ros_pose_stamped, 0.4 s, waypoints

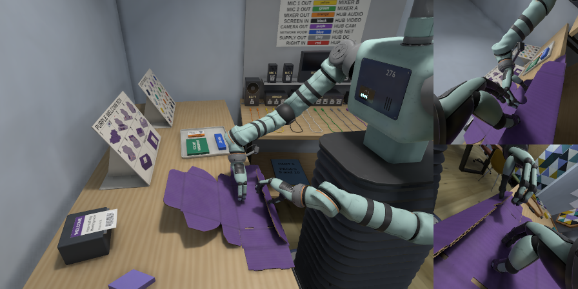R 458 -39 15, 0 0 -100, 8 100 0, 36, tips 13 15 104, 17 64 106, 3 65 105. L 394 40 67, 42 -39 -82, -60 56 -57, 36, tips 13 -16 105, 18 -64 105, 4 -64 105. Base. Camera 601 625 590, -8 -87 -48, -100 10 -2
right_pose: {position: {x: 0.4585, y: -0.0389, z: 0.0150}, orientation: {x: 0.042, y: 0.999, z: 0.001, w: 0.001}}
right_gripper: {position: 0.0363}
right_thumb: {thumb_x: 0.0131, thumb_y: 0.0155, thumb_z: 0.1044}
right_index: {index_x: 0.0173, index_y: 0.0641, index_z: 0.1055}
right_middle: {middle_x: 0.0034, middle_y: 0.0646, middle_z: 0.1049}
left_pose: {position: {x: 0.3940, y: 0.0401, z: 0.0672}, orientation: {x: -0.382, y: 0.874, z: -0.276, w: 0.117}}
left_gripper: {position: 0.0357}
left_thumb: {thumb_x: 0.0128, thumb_y: -0.0156, thumb_z: 0.1045}
left_index: {index_x: 0.0176, index_y: -0.0638, index_z: 0.1055}
left_middle: {middle_x: 0.0035, middle_y: -0.0640, middle_z: 0.1052}
base: {forward: 0.0000, left: 0.0000, turn_left: 0.000}

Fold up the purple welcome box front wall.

right_pose: {position: {x: 0.4566, y: -0.0400, z: 0.0068}, orientation: {x: 0.042, y: 0.999, z: -0.008, w: -0.001}}
right_gripper: {position: 0.0404}
right_thumb: {thumb_x: 0.0147, thumb_y: 0.0144, thumb_z: 0.1045}
right_index: {index_x: 0.0185, index_y: 0.0685, index_z: 0.1062}
right_middle: {middle_x: 0.0033, middle_y: 0.0648, middle_z: 0.1054}
left_pose: {position: {x: 0.4058, y: 0.0397, z: 0.0574}, orientation: {x: -0.388, y: 0.873, z: -0.271, w: 0.119}}
left_gripper: {position: 0.0306}
left_thumb: {thumb_x: 0.0083, thumb_y: -0.0208, thumb_z: 0.1036}
left_index: {index_x: 0.0176, index_y: -0.0643, index_z: 0.1054}
left_middle: {middle_x: 0.0035, middle_y: -0.0641, middle_z: 0.1051}
base: {forward: 0.0000, left: -0.0001, turn_left: 0.000}
